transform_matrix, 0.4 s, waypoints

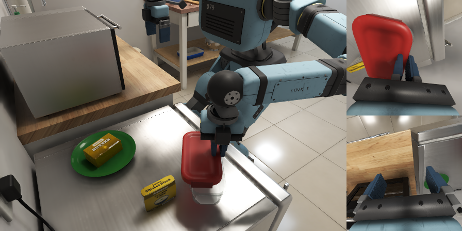R 504 81 1117, 0 0 -100, 0 100 0, 94. L 590 544 964, 0 0 -100, -81 58 0, 11. Camera 886 834 1376, -40 -69 -60, -85 52 -3
right matrix: -1.000 0.000 0.000 0.504 0.000 1.000 0.000 0.081 0.000 0.000 -1.000 1.117; gripper: 0.094
left matrix: -0.580 -0.815 0.003 0.590 -0.815 0.580 0.001 0.544 -0.002 -0.002 -1.000 0.964; gripper: 0.011

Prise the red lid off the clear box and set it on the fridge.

right matrix: -1.000 0.000 0.000 0.505 0.000 1.000 -0.001 0.081 0.000 -0.001 -1.000 1.117
left matrix: -0.680 -0.734 -0.002 0.649 -0.734 0.680 0.001 0.436 0.001 0.002 -1.000 0.963; gripper: 0.000
